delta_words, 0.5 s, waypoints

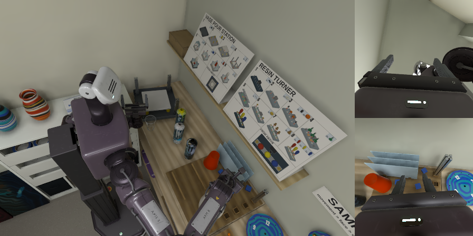R 402 959 398, 61 66 43, 60 -3 -80, 46. L -155 745 722, 0 -100 0, -99 0 -12, 110. Base. Camera 1174, 7 78 63, 100 -9 0

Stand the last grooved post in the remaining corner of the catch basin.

R right 96 down 37 near 67 tipaway 4 cw 9 tipright 4 L away 1 B500500500
